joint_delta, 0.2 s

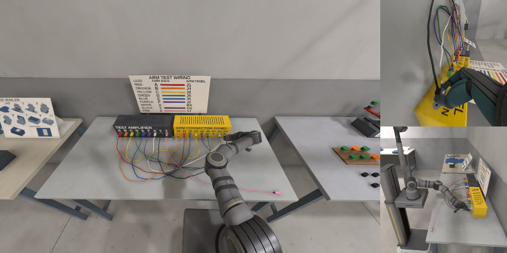R joints -21 100 -85 77 -29 -97 18, 625 -74 65, 68 0 -73, 0 100 -1, 2, tips 13 28 104, 13 48 105, 6 38 53. Torso joints 584. Base. Camera 22 161 760, 71 2 -70, 3 -100 0

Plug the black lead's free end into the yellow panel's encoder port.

R532504502432501533507498t501510497i502491497m500500500 B500500500
